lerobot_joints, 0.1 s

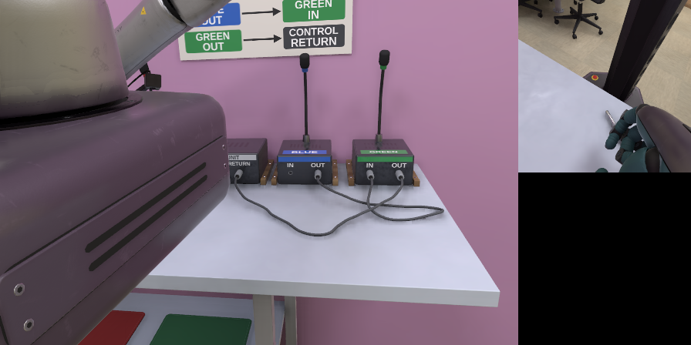R joints 3 85 61 84 112 -91 64, 439 179 56, 29 -27 -92, -93 -32 -20, 13, tips 17 28 106, 17 67 107, 6 44 74, -10 40 66, -21 39 59. Torso joints 760. Base. Camera -139 -214 328, 90 30 -32, 30 -95 -5
{"j1.pos": 3.1, "j2.pos": 84.8, "j3.pos": 61.5, "j4.pos": 83.7, "j5.pos": 112.2, "j6.pos": -91.0, "j7.pos": 63.8, "grip.pos": 13, "thumb_x.pos": 17.0, "thumb_y.pos": 27.6, "thumb_z.pos": 105.9, "index_x.pos": 17.3, "index_y.pos": 66.6, "index_z.pos": 107.3, "middle_x.pos": 6.4, "middle_y.pos": 43.7, "middle_z.pos": 74.4, "ring_x.pos": -9.6, "ring_y.pos": 40.1, "ring_z.pos": 66.3, "little_x.pos": -20.9, "little_y.pos": 39.3, "little_z.pos": 59.4, "t1.pos": 760.3, "forward.pos": 0.0, "left.pos": 0.0, "turn_left.pos": 0.0}

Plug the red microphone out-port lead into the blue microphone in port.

{"j1.pos": 3.3, "j2.pos": 87.3, "j3.pos": 62.1, "j4.pos": 79.4, "j5.pos": 120.3, "j6.pos": -91.7, "j7.pos": 75.4, "grip.pos": 13, "thumb_x.pos": 16.9, "thumb_y.pos": 27.5, "thumb_z.pos": 105.9, "index_x.pos": 17.0, "index_y.pos": 66.5, "index_z.pos": 107.2, "middle_x.pos": 6.4, "middle_y.pos": 43.9, "middle_z.pos": 73.8, "ring_x.pos": -9.6, "ring_y.pos": 40.1, "ring_z.pos": 65.8, "little_x.pos": -20.7, "little_y.pos": 39.3, "little_z.pos": 59.5, "t1.pos": 760.3, "forward.pos": 0.2, "left.pos": 0.0, "turn_left.pos": 0.0}
